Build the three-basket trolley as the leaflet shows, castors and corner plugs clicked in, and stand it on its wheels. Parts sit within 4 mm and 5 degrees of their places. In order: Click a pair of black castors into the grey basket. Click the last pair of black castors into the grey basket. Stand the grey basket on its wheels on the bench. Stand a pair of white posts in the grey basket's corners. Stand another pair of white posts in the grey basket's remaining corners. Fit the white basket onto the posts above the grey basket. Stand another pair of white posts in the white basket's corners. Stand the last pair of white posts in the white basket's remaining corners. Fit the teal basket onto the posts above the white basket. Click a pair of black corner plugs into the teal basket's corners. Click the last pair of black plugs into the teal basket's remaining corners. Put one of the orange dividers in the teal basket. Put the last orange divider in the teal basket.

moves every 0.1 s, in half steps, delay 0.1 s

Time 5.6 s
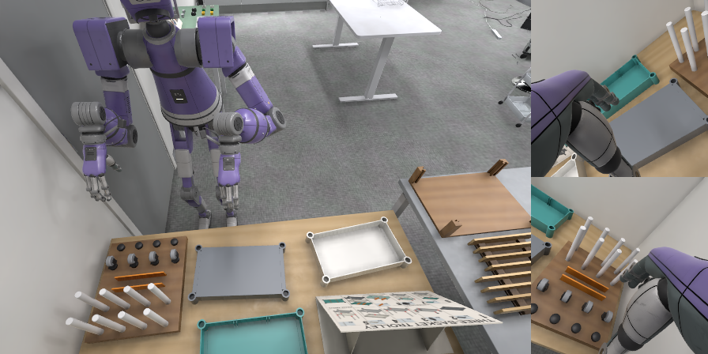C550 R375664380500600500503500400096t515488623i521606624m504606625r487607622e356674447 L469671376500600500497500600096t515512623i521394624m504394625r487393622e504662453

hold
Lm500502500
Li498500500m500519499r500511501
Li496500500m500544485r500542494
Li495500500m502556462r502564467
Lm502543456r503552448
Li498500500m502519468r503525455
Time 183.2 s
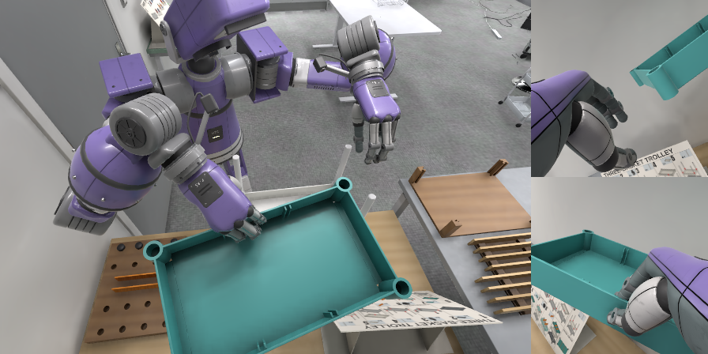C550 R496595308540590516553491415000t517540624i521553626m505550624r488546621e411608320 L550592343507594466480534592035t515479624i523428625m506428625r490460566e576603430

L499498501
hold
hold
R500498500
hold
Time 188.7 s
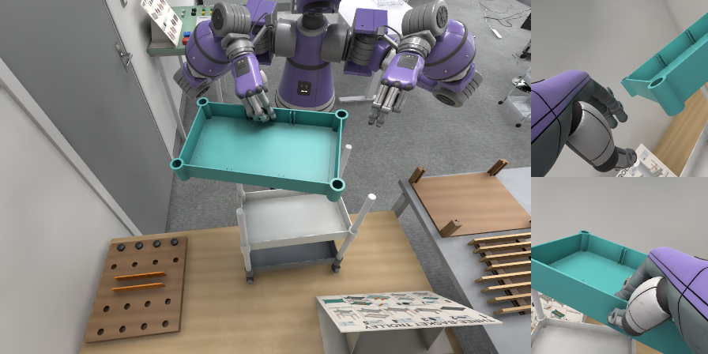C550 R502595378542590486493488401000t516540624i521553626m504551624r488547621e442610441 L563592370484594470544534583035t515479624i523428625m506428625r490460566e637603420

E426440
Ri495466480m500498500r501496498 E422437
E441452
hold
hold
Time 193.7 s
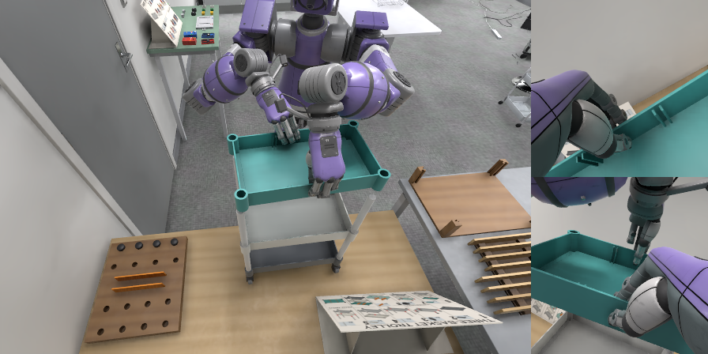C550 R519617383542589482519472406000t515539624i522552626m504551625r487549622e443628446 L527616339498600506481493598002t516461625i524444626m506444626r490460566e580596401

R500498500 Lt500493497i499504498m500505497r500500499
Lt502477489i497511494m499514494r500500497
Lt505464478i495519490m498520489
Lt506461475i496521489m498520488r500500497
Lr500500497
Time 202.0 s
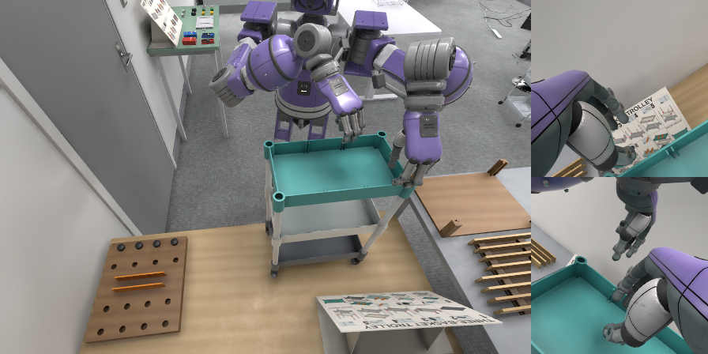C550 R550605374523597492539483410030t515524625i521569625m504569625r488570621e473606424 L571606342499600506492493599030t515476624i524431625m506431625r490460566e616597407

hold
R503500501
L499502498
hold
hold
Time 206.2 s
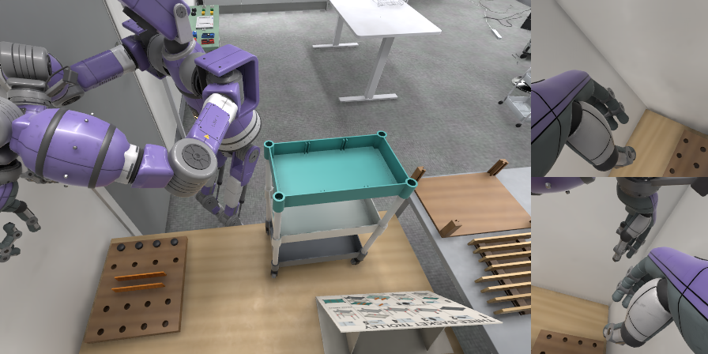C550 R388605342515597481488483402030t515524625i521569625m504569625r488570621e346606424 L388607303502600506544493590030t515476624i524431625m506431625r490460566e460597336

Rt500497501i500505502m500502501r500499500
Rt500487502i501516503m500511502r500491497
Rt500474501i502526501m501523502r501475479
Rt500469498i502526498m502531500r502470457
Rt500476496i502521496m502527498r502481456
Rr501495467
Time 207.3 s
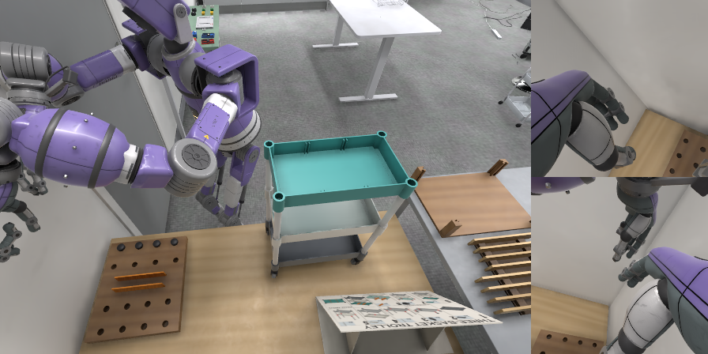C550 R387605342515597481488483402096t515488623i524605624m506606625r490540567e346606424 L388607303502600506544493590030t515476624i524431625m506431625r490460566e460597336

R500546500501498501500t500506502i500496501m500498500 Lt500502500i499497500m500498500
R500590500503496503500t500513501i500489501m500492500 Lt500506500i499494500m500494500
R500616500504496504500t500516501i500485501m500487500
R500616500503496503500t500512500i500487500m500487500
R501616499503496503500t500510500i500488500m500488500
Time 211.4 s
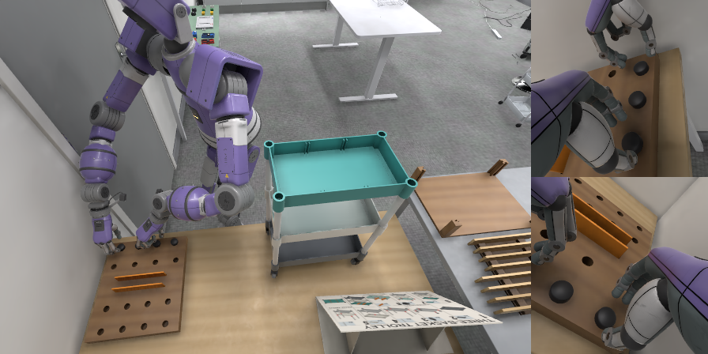C550 R354737360500600500512500401037t515521624i524573625m506573625r490540566e350652449 L389737364500600500580500560037t515479624i523427625m506426625r490460566e476658361

R501530499t500504500i500495500m500495500 L500528497t500496500i500504500m500504500
R500520500t500504500i500495500m500495500 L500520500t500497500m500504500
Ri500495500 Lt500497500i500504500m500504500
Rt500504500i500495500m500495500 Lt500497500i500504500m500504500
R500502500t500504500i500495500m500495500 L500500500t500496500m500504500
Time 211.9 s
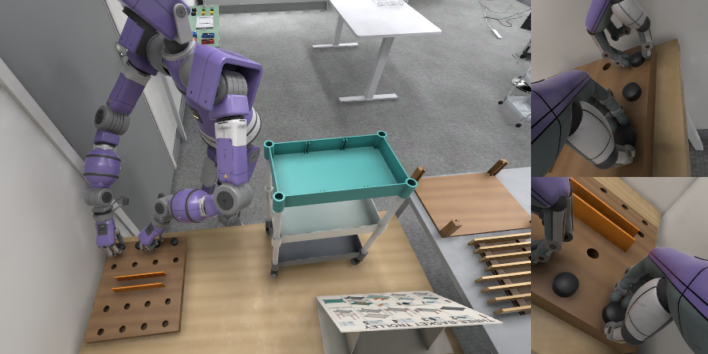C550 R354742360500600500512500401024t515526624i524566625m506566625r490540566e355654446 L389742364500600500580500560026t515474624i523433625m506433625r490460566e475660363

Rt500499500i500500499 Li500504500m500504500
Rt501506499i499497499m500498499 Lt500501500i500504500m500504500
Rt502517495i499492498m500494497r500501498 Lt500495499i500501500m500501500
Rt503527491i498488496m500491495r500500497 Lt501484495i499505498m500505497r500500498
R500500500t502521493i499490497m500492496 Lt503473491i499509497m500509496r500500497
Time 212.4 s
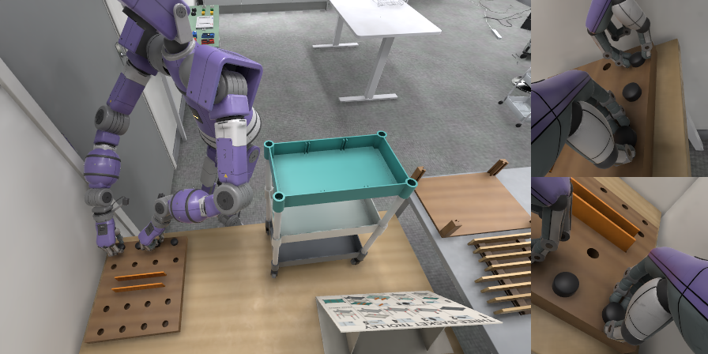C550 R354742360500600500512500401020t515528624i524564625m506563625r490541565e355654446 L389742364500600500580500560022t515473624i523436625m506436625r490460566e475660363

Ri498489497r500500497 Lt503472490i498513496m500512495
Rm500491497r500500497 Lr500500497
Rt502520494 Lm499513494r500500497
Rt502521493i498488496r500500497
Rm499490496 Lm499513495r500500497
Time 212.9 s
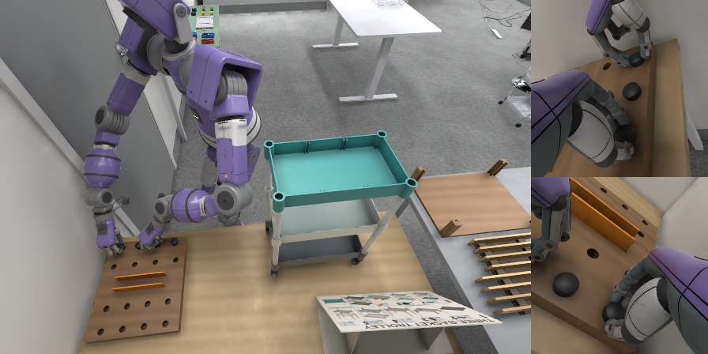C550 R354742360500600500512500401020t515529624i524564626m506563625r490540561e355654446 L389742364500600500580500560019t515470624i523436625m506436625r490460561e475660363

Rt502522493i498487496r500501497
Rt502523493
R500496500t502524492m500489496r500501498 L500498500r500499498
R500478500m500489495r500501498e478486507 L500478500
R500460500t502524491i498486495 L500460500
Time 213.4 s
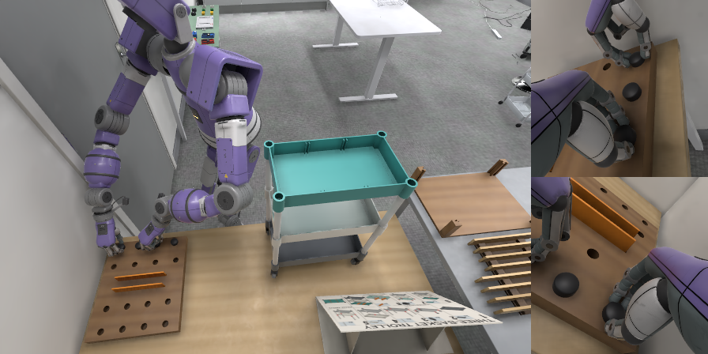C550 R354741360500600500512500401019t515529624i524564626m506563625r490541557e355654446 L389741364500600500580500560019t515470624i523436625m505436625r490459558e475660363

R499466501t502526491m500488495r500501499 L500466500i499514495r500499498
Rt503527490i498485495m500487494 L500486500
Rr500501500
hold
hold
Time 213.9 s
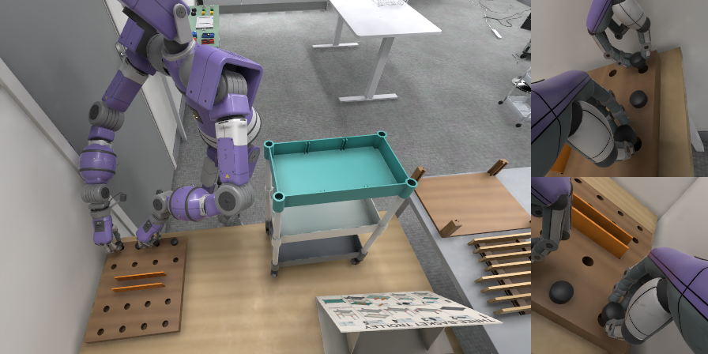C550 R354736360500600500512500401019t515529624i525563625m507563625r490543556e350651448 L389736364500600500580500560018t515470624i524436625m505436625r490458556e477658361

hold
hold
hold
L499500501
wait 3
B498498500
B492491500
B485482500
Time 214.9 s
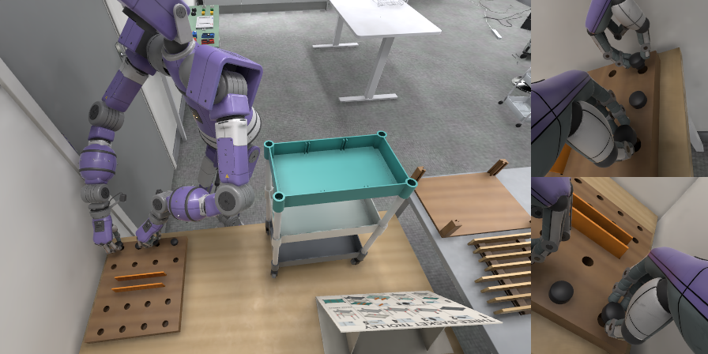C550 R354736360500600500512500401019t515529624i525563625m507563625r490543556e350651448 L389736364500600500580500560018t515470624i524436625m505436625r490458556e476659361

B479475500
B478473500
R500498500 L500498500 B479475500
Rt504528490 B486483500
B494493500
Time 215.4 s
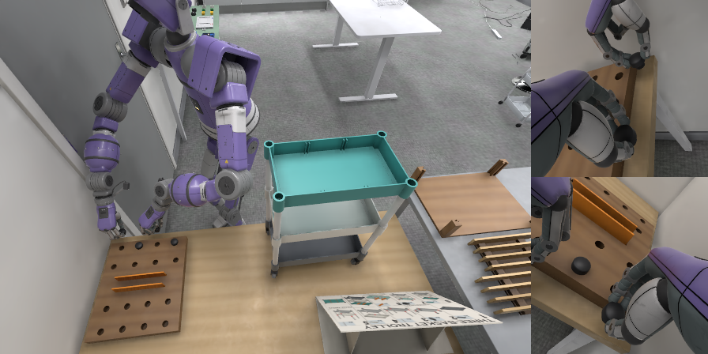C550 R352736375500600500512500401019t515529624i525563625m507563625r490543556e348651463 L387736379500600500580500560018t515470624i524436625m505437625r490458556e475659376

hold
hold
hold
hold
hold
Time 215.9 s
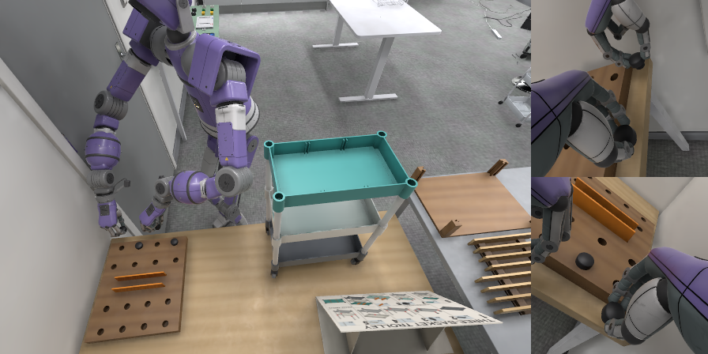C550 R352736377500600500512500401019t515529624i525563626m507563625r490543556e348651465 L387736381500600500580500560018t515470624i524436625m505437625r490458556e474658378

hold
hold
R519490458500498500500
R538478416
R550460392500496500500
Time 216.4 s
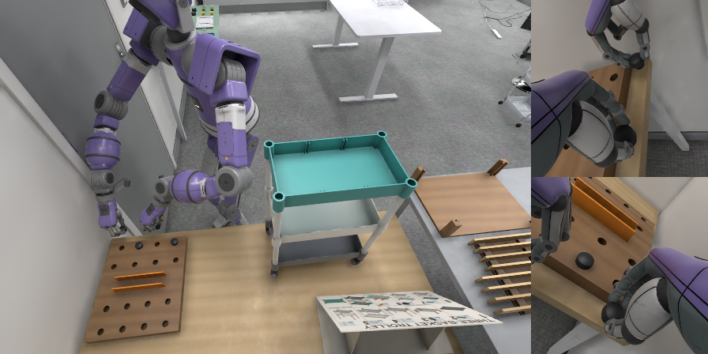C550 R353736375500600500512500401019t515529624i525563626m507563625r490543556e349651463 L387736381500600500580500560018t515470624i524436625m505437625r490458556e474658378

R544452403 L501494499
R540434410500496500500 L500456500
R535422424500496500500 L500414500
R529402437499494501500 L500388500
R519394455e476448479 L501386501e508460464
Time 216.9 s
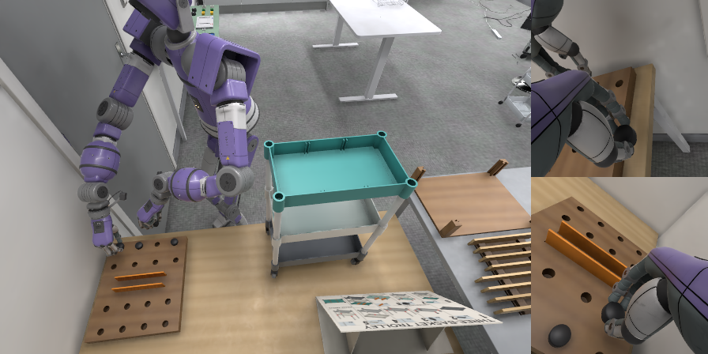C550 R364721351501600500515500401019t515529624i525563626m507563625r490543556e364643442 L387727381500600500580500560018t515470624i524436625m505437625r490458556e476656376

R508390475500496500500t505528490e454448497 L500390500e502458464
R505386488e449448506 L500390500e498460469
R501380496500496500500e450448509 L500388500e496462472
R500380500500496500500e455444508 L499386501e490462472
R500380500 L500388500e484462473
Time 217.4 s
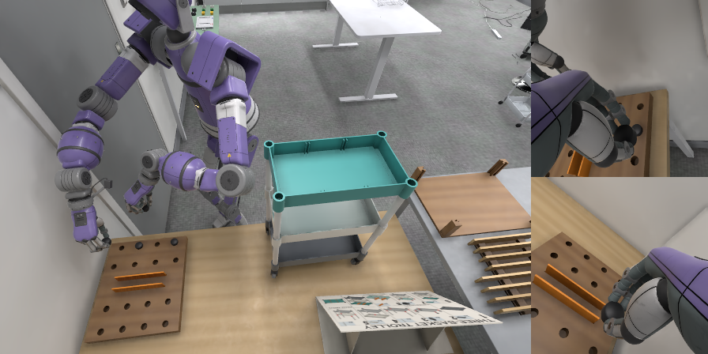C550 R367692344499600500519500402019t517529624i525563626m507563625r490543556e354630440 L387698381499600500580500560018t515470624i524436625m505437625r490458556e477646368

R500382500501496499500 L500388500e480460474
R500382500 L499386499e477458474
R500382500500496500500 L499388499e473456476
R500384500500496500500t502527489i496484494 L499388501
R500382500500496500500 L499388501
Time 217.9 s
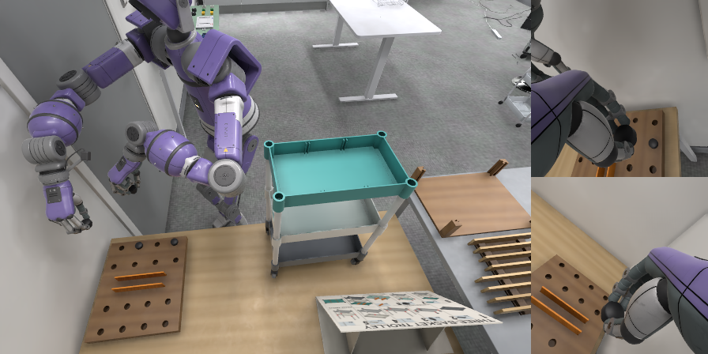C550 R367662344499600500522500402019t517529624i525563626m507563625r490543556e347615441 L387669381500600500580500560018t515470624i524436625m505437625r490458556e473636361

R500384500501496499500 L500390500
R500380500501496499500 L499388499
R500380500500496500500 L500386500e463426478
R501384499500496500500 L500388500i497514495m500512494r500499500e474400475
R501380499 L500384500e486378480
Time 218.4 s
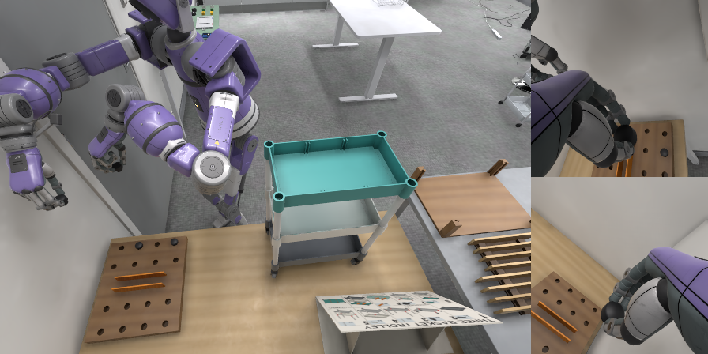C550 R367632344500600500525500403019t517529624i524564626m507563625r490543556e347600439 L387641381500600500580500560018t515470624i524436625m505437625r490458556e464623356

R501390501500498500500 L500388500e495378488
R501426501 L502386494e508378497
R500476500 L508392488e516398503
L520396475e527424506
Rt501527490 L533408457500502500500e547442507
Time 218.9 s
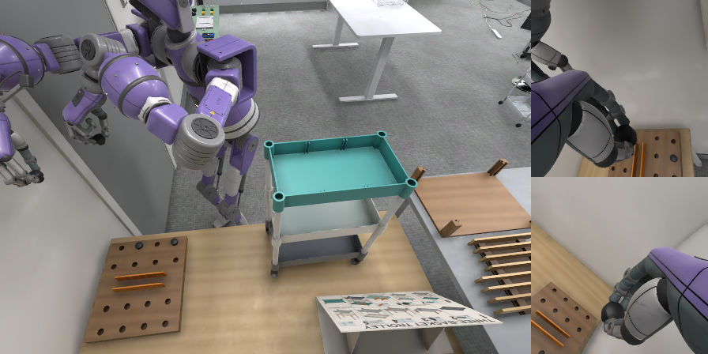C550 R367610344500600500527500404019t517529624i524564626m507563625r490543556e352587436 L388612380500600500580500560018t515470624i523436625m505437625r490457556e463593353

L549430439e568468505
L561448426e578490505
L566474417500502500500e581514505
L565488418
L542500447
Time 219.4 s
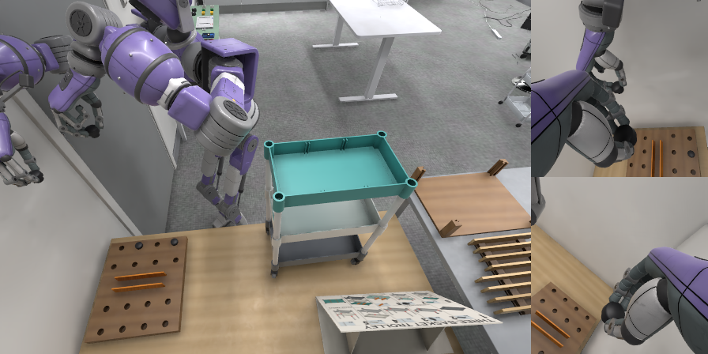C550 R367610344500600499527500404019t516529624i524564626m507563625r490543556e352587436 L400595365500600500581500559018t515470624i523436625m505437625r490457556e480586355

hold
hold
L499500501
L500500500
hold
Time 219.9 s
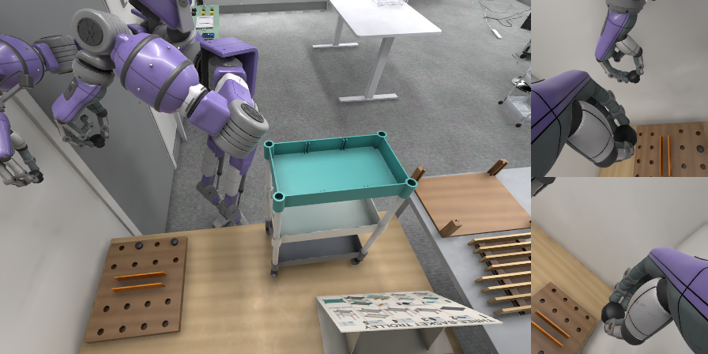C550 R367610344500600500527500404019t516529624i524564626m507563625r490543556e352587436 L405595358500600500581500559018t515470624i523436625m505437625r490457556e486588356

hold
L500500500
hold
hold
B500501502
B499503510
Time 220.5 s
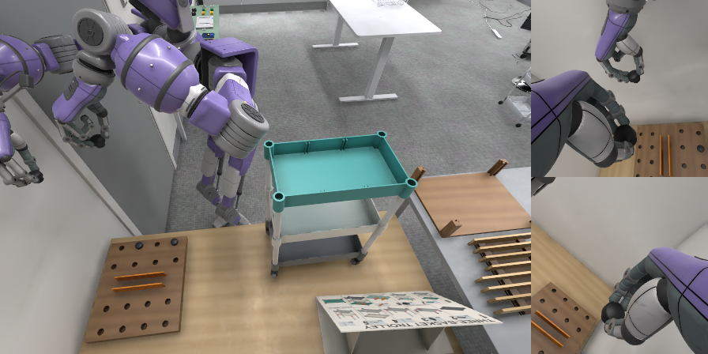C550 R367610344500600500527500404019t516529624i524564626m507563625r490543556e352587436 L406595358500600500581500559018t515470624i523436625m505437625r490457556e486588356

B497506521
B494509532
B492512543
B491515552
B490518561
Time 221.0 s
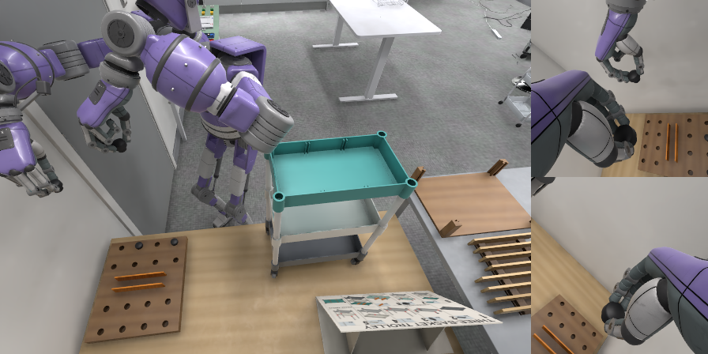C550 R385610336500600500536500407019t516529624i524564626m507563625r490543556e359587428 L422595354500600500574500567018t515470624i523436625m505437625r490457556e500588359

Rt501526491i498485495 B488520569
B486521576
R504498502500498500500 B485522581
B485523584
R498498501500500500500 B485524585
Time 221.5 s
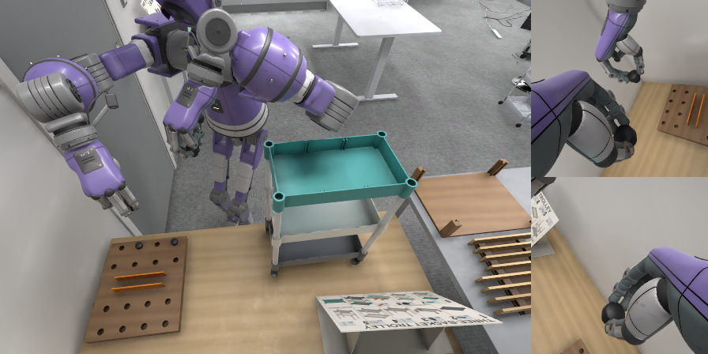C550 R434610325500600500560500420019t515529624i524563626m507563625r490543556e384587408 L465595351500600500555500584018t515470624i523436625m505437625r490457556e537588375

R497500499 L499500498 B485524585
B485523582
B486522579
B486521576
Rt503527490 B488519568
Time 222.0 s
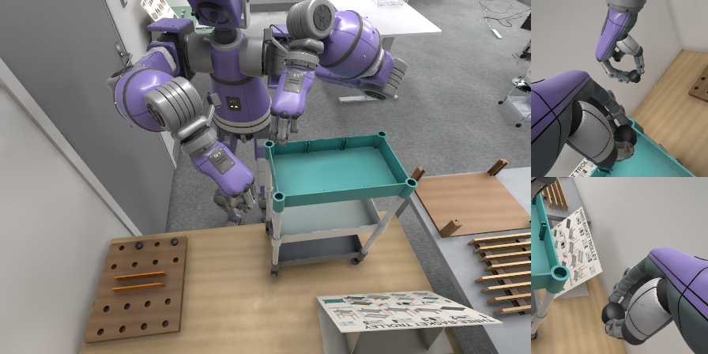C550 R490610328500600500580500440019t514529624i524563626m507563625r490543556e419587392 L513595362500600500528500596018t515470624i523436625m505437625r490457556e575588406

B489517561
B491515552
B493512543
B495509533
B497506521
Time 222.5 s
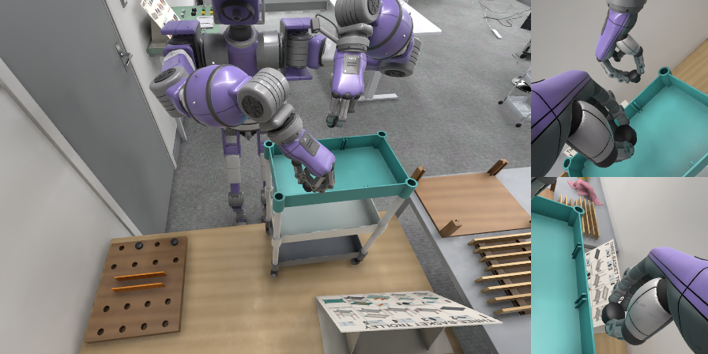C550 R526610339500600500590500457019t514529624i524563626m507563625r490543556e446587388 L541595377500600500509500600018t515470624i523436625m505437625r490457556e595588434

B498503509
hold
hold
hold
hold
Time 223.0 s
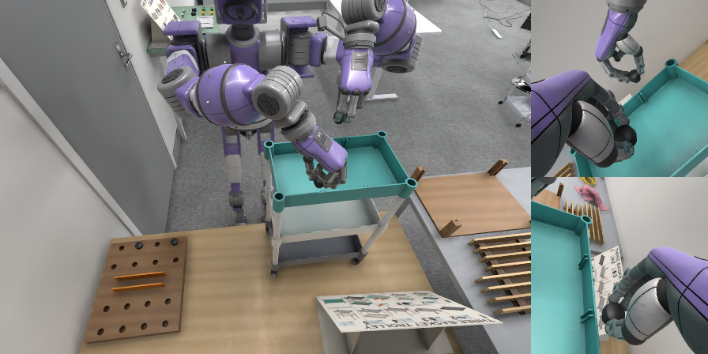C550 R530610340500600500591500459019t514529624i524563626m507563625r490543556e450587388 L544595379500600500507500600018t515470624i523436625m505437625r490457556e598588439

hold
R482500499 L535512477500504500500
R460502497 L570524452500508500500
R450502494t504527490 L592534439500508500500
R454502497500498500500 L590532441500508500500
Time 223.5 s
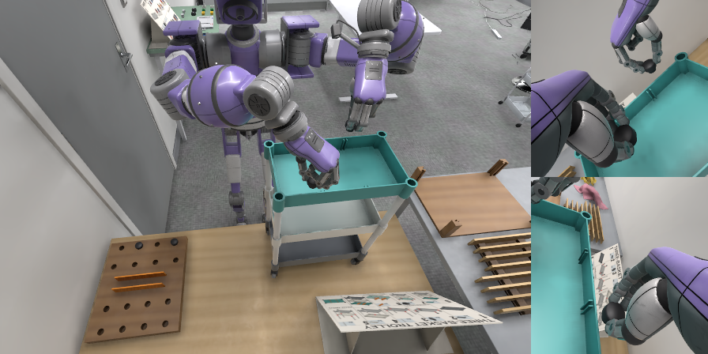C550 R525610340500600500591500459019t515529624i524563626m507563625r490543556e446588387 L554598373500600501510499599018t515470624i523436625m505437625r490457556e599591441

R454500499 L590532443498510500500
R452502498 L590532441498510500500
R452506496 L590532441498510500500
R456510497502498500500 L588534441500508500500
R458512497 L584540443498508498500
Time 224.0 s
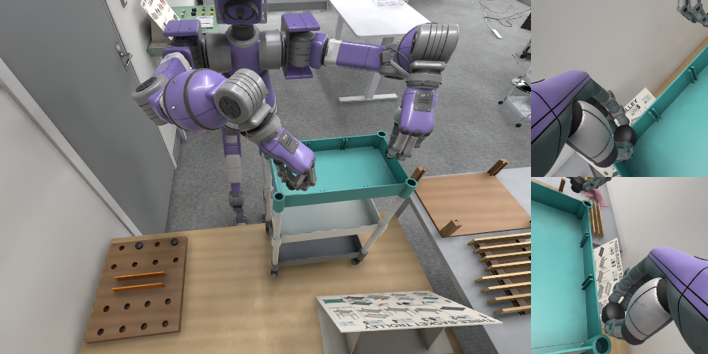C550 R513611339500600499592500460019t515529624i524563626m507563625r490543556e435591386 L577606358499600501519500598018t515470624i523436625m505437625r490457556e600596442

R464512497 L574542450498508498500e491504480
R476508499 L545528469
hold
hold
hold
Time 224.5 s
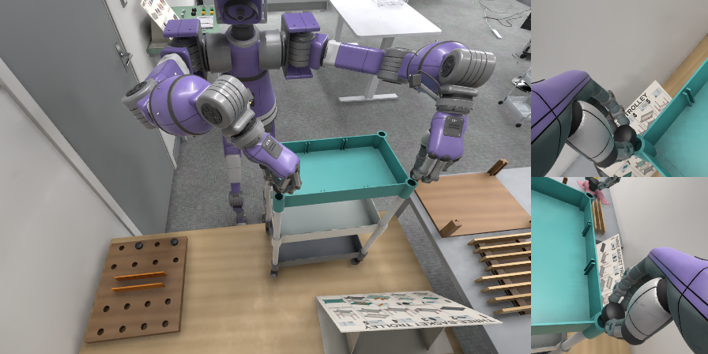C550 R507613339500600500592500461019t515529624i524563626m507563625r490543556e428594385 L589613349500600500523500597018t515470624i523436625m505437625r490457556e598597438

L500500500
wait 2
R500500500
Lt502474490i497515494m501512494
R498500498 L498498500
hold
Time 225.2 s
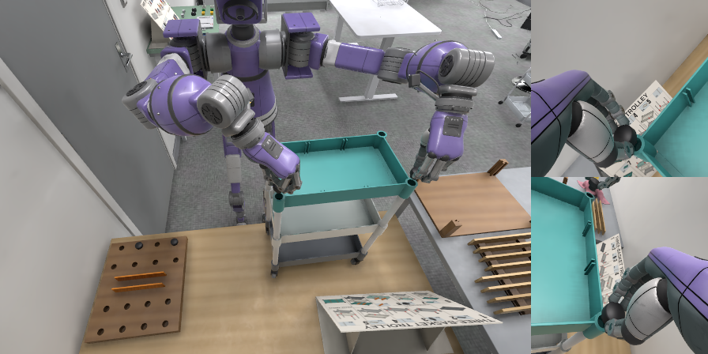C550 R507613339500600500592500461019t515529624i524563626m507563625r490543556e428594385 L589613349500600500523500597019t515470624i523436625m506437625r490457556e598597439

hold
hold
hold
R502504498 L500504498
R502508496 L502508496
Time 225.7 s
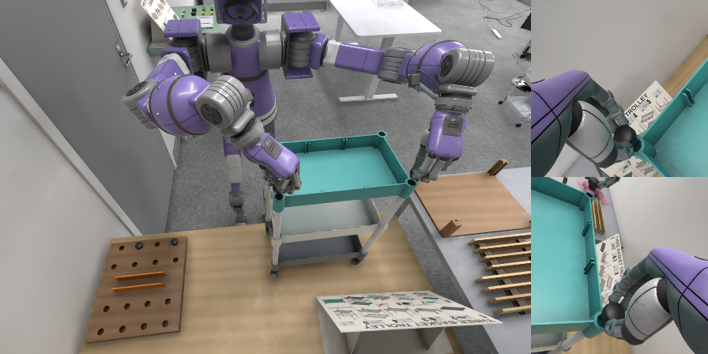C550 R507613339500600500592500461019t515529624i524563626m507563625r490543556e428594385 L589613349500600500523500597019t515471624i522436625m507437625r490457556e598597439

R502512496 L502512496i499514496m499512495
R502512496 L502512498
R500512498t505527490m499486493 L500512500
R500512500 L500512500
R500512500 L500512500i498515494
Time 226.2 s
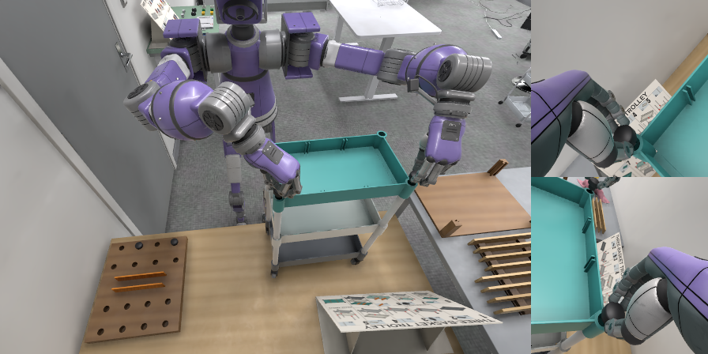C550 R507616338500600500592500461019t516529624i524563626m507562625r490543556e429595385 L589616349500600500523500597019t515470624i523436625m506436625r490457556e598598439

R500512500 L500512500
R500512500 L500512500
R500512500e494500500 L500512500
R500512500 L500512500
R500514500t502528490m499488494 L500516500
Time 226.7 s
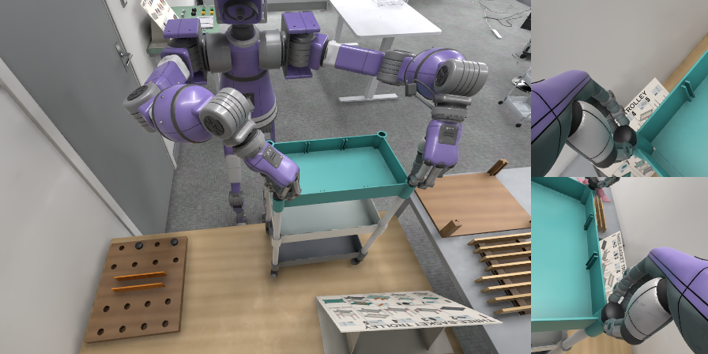C550 R507618338500600500592500460019t517528624i524563626m507562625r490543556e428596385 L589618349500600499523500597019t514470624i524437625m506436625r490457556e599599439

R500518500 L500518500t505474491m500513494
R502520500 L500520498
R500520498 L500520498
R500524498 L500524498
R502528498 L500526498
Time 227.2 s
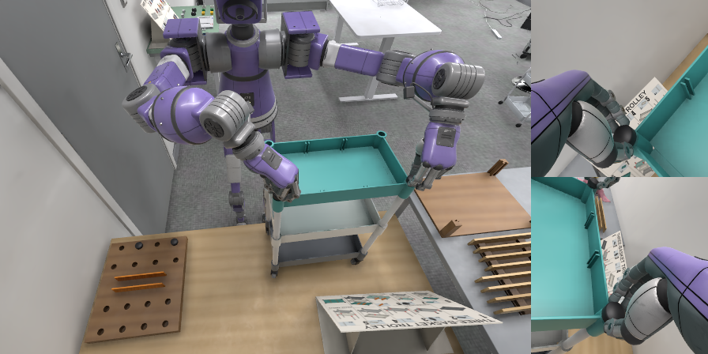C550 R507620338501600500592499460019t516529624i524563625m506562624r490543556e427597385 L589620349500600499523501597019t514471624i524437624m507436624r490457556e599600440

R502526498 L500526498
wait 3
Rt501519494i498491497m500492497 Lt504482495i498509498m499508497
R502518496t500505499i500498499m500498499 L500516498t501496499i499502499m500502499
Rt500499500i500501500m500501500 Lt500501500i500499500m500499500
R502514498t500499500i500502500m500502500 L498510498t500502500i500499500m500499500
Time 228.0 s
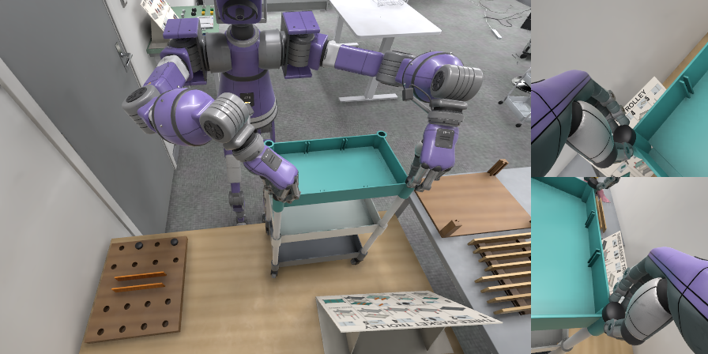C550 R507621338501600500592499460020t516528624i524563625m506562624r490543556e427598385 L589621349500600499523501597020t514471624i523436625m507436624r490457556e599601440

R500504498t500499500i500503501m500503500 L490478504502502500500t500501500i500498500m500498500
R496494500t501499500i500505501m500503500 L474446513t501501500i500498500m500497500
R496482500t501495499i500510501m500507500r500499502 L445450526500506500500t501506500i500494500m500493500r500501502
R498472500t500495500i500509500m500506501r500498506 L423480540500508500500t501505500m500494501r500502506
R500468500500502502500t499497500i500505500m500505501r500497507 L413498545500510500500r500502508e511498524
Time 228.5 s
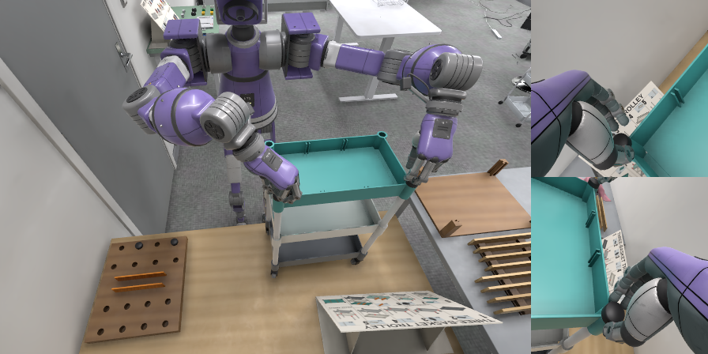C550 R507620338500600500592500460028t516524624i524568625m506567624r490543556e427597385 L583615352500600500525500597027t514475624i524433625m507432624r490457556e599599440

R498470500m500503501r500498506 L413502545502510502500i500498501r500502506
R494472500500504500500r500499504 L413502545502510502500r500501504
R490470500500504500500r500500503 L410500547502508502500r500500503
R488470500500506500500 L408500547502508500500r500500502
R490472502500506500500 L411502545502510500500
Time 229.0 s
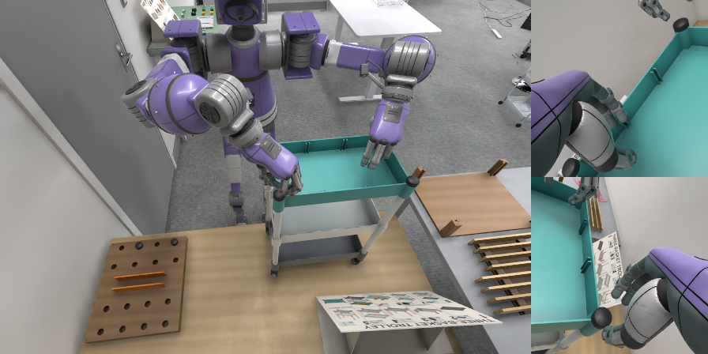C550 R506611338500600500591500458036t515521624i524573625m506572625r490540565e428592386 L561614364500600500532500595036t515479624i524428626m507428625r490460565e601599445

R490474500500506500500 L413502545502510502500
R490476500500504500500 L417500543502510502500
R494484500 L447500526
L480500509e498492498
hold
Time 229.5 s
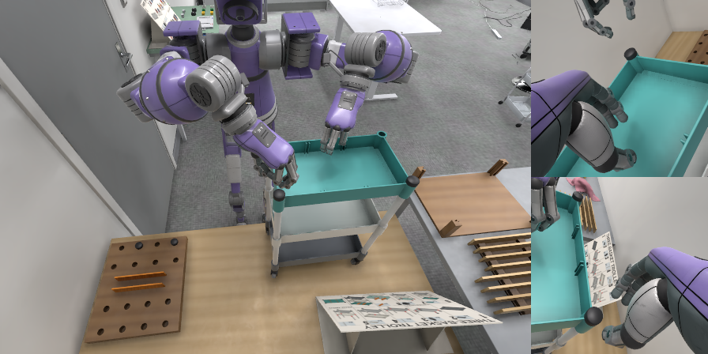C550 R503605338500600500589500455036t515521624i524573625m506572625r490540566e427589386 L540614374500600500539499592036t515479624i524428626m507428625r490460566e600599441

hold
hold
hold
hold
L502502498
hold
